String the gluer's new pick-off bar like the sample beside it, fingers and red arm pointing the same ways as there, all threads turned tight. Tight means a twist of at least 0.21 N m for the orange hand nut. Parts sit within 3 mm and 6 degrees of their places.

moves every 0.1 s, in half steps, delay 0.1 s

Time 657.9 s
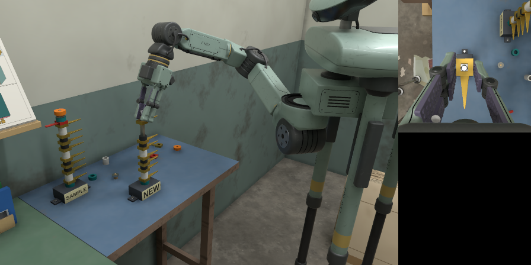C522 R457584485474590465420500560025e545556553

R500544500e500526510
R500526500500500500513
hold
hold
R500500500
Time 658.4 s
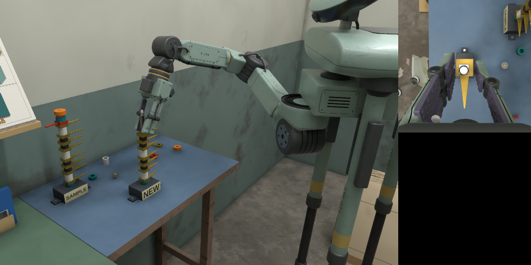C522 R457593485474590465420500560032e545561555

hold
hold
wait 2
R516482523
R530464548500502502500
R531462563500506502500
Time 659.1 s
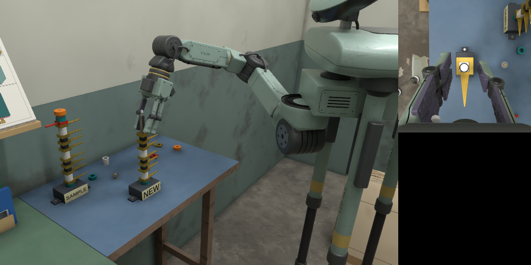C522 R458591487474590465420500560038e547561556

R518474561500510500500
R499494556500516498500
R477512553498520500500
R454534558500522500500
R436550568502524500500e480518503
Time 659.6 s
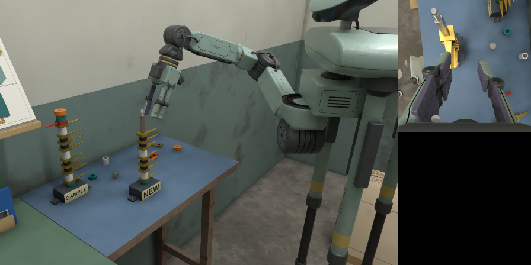C522 R461587503469589468428500569038e557561558

R424558571502522500500
R418564571501518498500
R414568563501516498500
R412572555502514501500
R414578547501516504500
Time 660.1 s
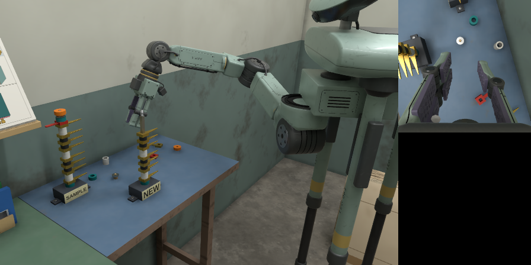C522 R440603522466590474442501581038e547567558

R414584537499518504500
R417586523499520506500
R425584513498520509500
R446574506498516509500
R466560502499510506500
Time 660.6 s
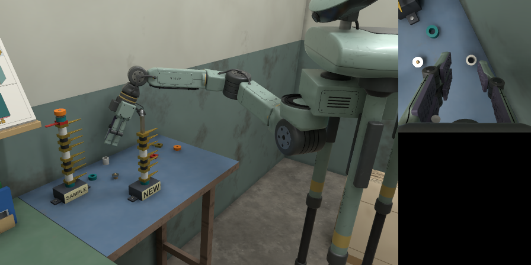C522 R418625531459589479456501590038e532578555

R484532500e494524499
R493510497500502502500
R500500498
hold
R500502500
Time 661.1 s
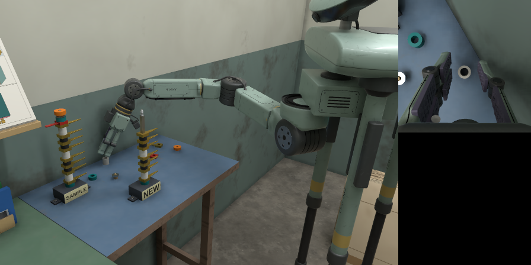C522 R413633531456587481460500592038e530583554

R502520500
R504536499
R502536500
R502526500
R500514502
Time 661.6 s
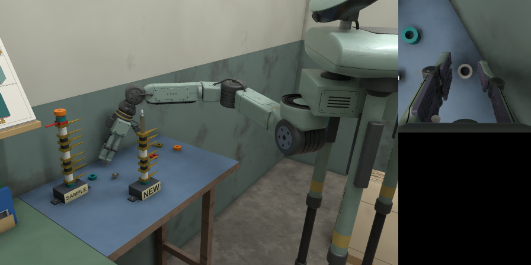C522 R414639531456587481460500592038e530586555

R500508502500500500474
R500506500
hold
R500502500
hold
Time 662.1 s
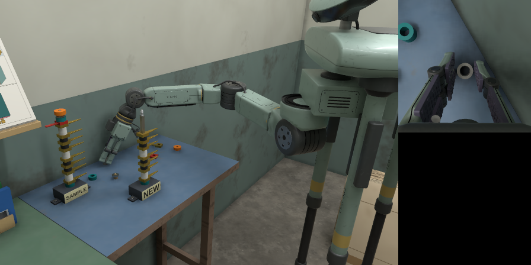C522 R414642531455587481460500592024e531587555

hold
R505466497
R515428492500498500500
R531402484500494500500
R545392473500490500500
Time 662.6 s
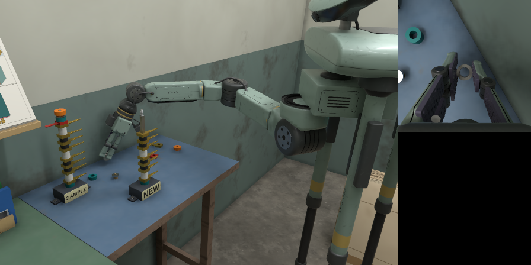C522 R415634530455587481459500591020e532583555

R553394465498488500500
R556394460498486500500
R555392456500486498500
R549394454500488498500e521456495
R543394447498490499500
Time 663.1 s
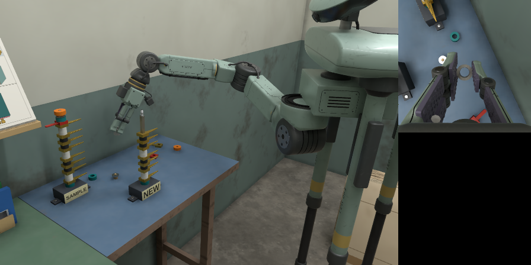C522 R429605521457587476450499587020e542568557

R540394441498492499500
R542402433500488500500
R548410423500480500500
R557422417500472498500
R562438416500466498500
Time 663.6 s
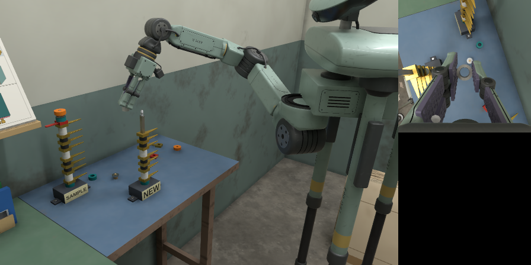C522 R441577504460587471440499580020e545555553

R560458422500466498500e492494494
R550476435500470498500e489504498
R533500457500478498500
R519518475500486500500
R508518490498494500500
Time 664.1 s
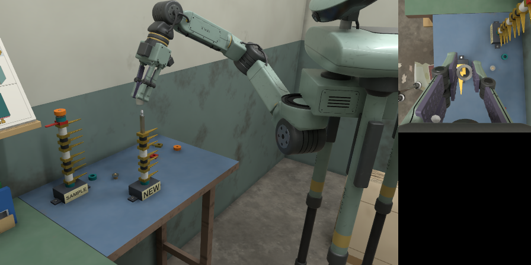C522 R456568485470588462421500562020e543553551

R501506498
hold
hold
hold
R500504500
R500508498
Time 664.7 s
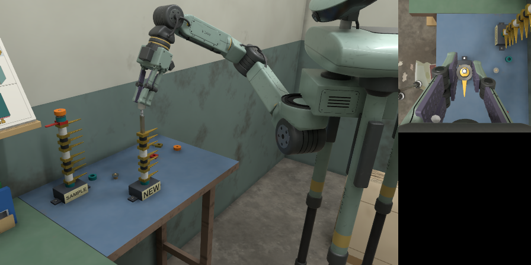C522 R457570484471587461420500560020e543555552

R500510498
R500510500
R498510500
R498512500
R500512500
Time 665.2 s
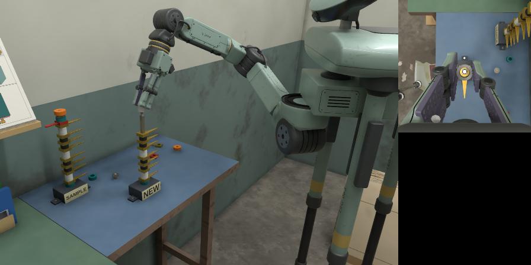C522 R456572484471587461420500560020e544556552

R502510500
R502510500
R500510500
R498508500
R500506500
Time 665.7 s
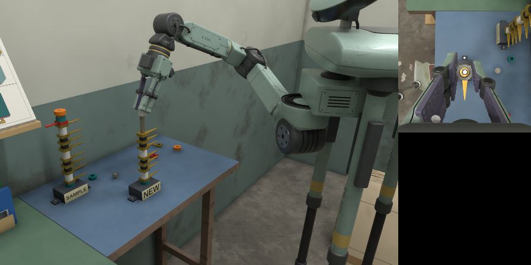C522 R456575484471587461420500560020e544557553

R500506500
hold
hold
R500506500
R500536500
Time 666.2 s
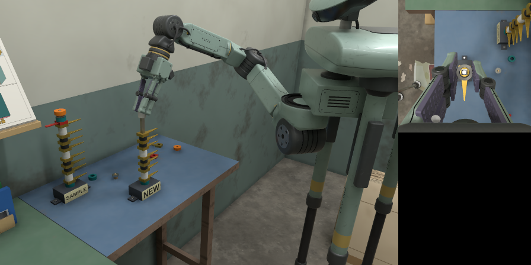C522 R456577484471587461420500560020e544557553

R500564500
R500558502
R502536500500500500518
R502516500
hold
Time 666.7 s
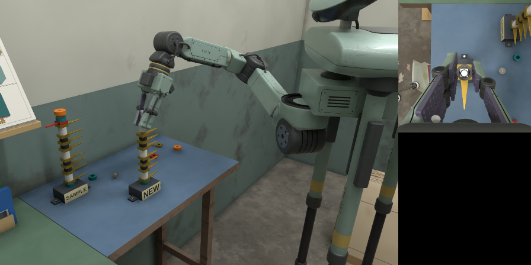C522 R456589484471587461420500560020e546562556

hold
hold
hold
hold
hold
R517492527502492500500e510516508
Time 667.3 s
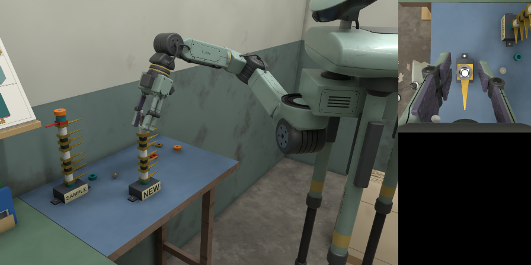C522 R456589484471587461420500560038e546563556

R533484554504480499500
R536490567503458497500
R530502569507438496500
R521518563511426495500
R516526558512416497500e456512490
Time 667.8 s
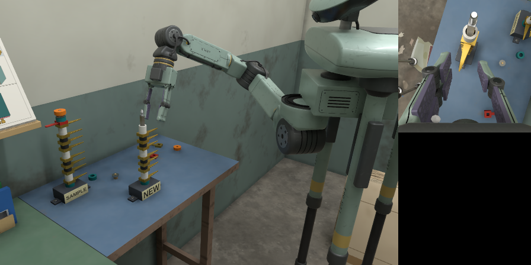C522 R464588499487590458404499527038e548569559

R510528553512412499500e469474483
R506528552513414501500e478452478
R504526551511414504500e472462478
R500526551511414504500e475470479
R498526552510412506500e479470480
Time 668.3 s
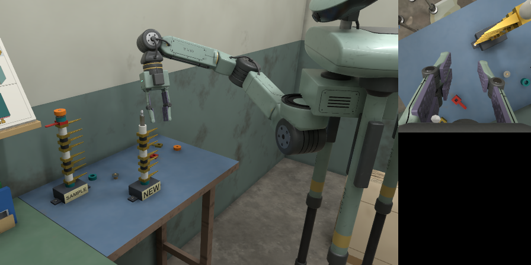C522 R466595513518594470415499447038e539565555

R497524548508412508500e482482486
R494524546506414509500e489486488
R491526547504412509500e494488491
R488524546502412510500e501486494
R488524546502412508500e504496501
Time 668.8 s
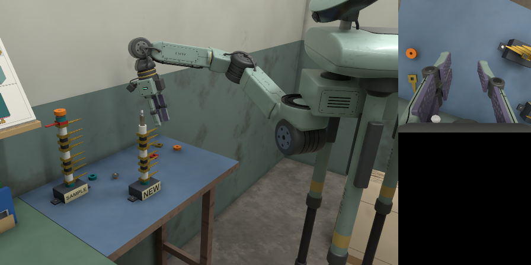C522 R465602527525597495482499402038e535560551

R488522544502414508500
R485524542498412509500
R483524543497412507500e521504510
R483522541497414507500e522496507
R485522541495412505500e524514515
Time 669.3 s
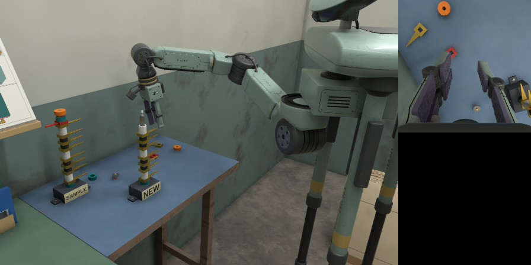C522 R461608539515598512560500420038e538562553

R488528544493412506500
R490528544493414504500
R492530543495412503500
R492530543494412501500
R494532543492412500500
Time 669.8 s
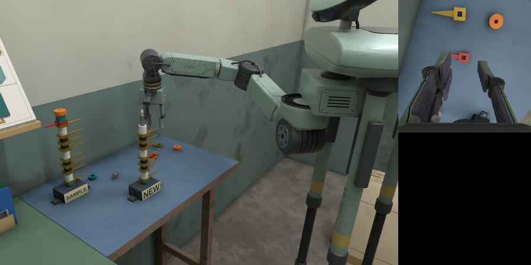C522 R457616551501599512600500491038e544569558

R496534544492412500500
R500536543493412497500
R502538545495412497500
R504538544495414497500
R506540544497418495500
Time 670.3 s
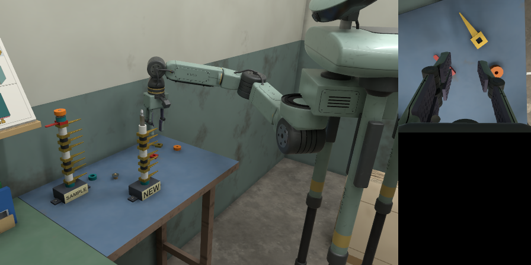C522 R457626563497600503574500567038e548579561

R505542540497422495500
R503538530499440496500
R503534522499458496500
R502518510500478498500
hold
